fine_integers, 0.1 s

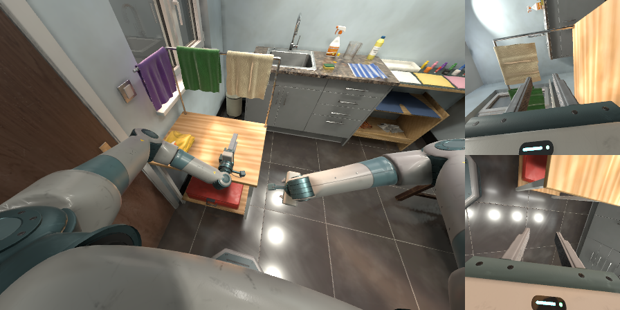R 510 -141 924, 43 0 -90, 90 1 43, 62. L 701 147 1001, 100 0 1, 1 1 -100, 50. Base. Head 14 52. Camera 129 18 1619, 59 15 -79, 24 -97 0
50968,-14085,92435,19619,19881,4429,6167,70059,14721,100146,-11952,12041,-12129,5039,0,0,0,2460,9072

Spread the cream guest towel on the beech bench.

54579,-12857,93959,18467,18521,6214,6347,70215,14567,100268,-11583,11615,-12413,5189,-1,1,-1,2486,9068
